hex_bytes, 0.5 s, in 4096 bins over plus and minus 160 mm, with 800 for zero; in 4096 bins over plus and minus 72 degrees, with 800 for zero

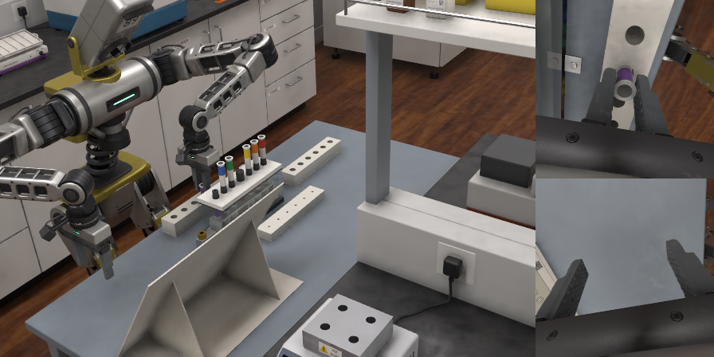R -452 950 1265, 0 100 0, -79 0 61, 80. L -246 997 1659, 0 100 0, -79 0 61, 20. Base. Camera 1071, -3 51 86, 100 7 0

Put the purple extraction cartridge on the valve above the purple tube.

8008008008008008004438447EC538800800800E9C800800800
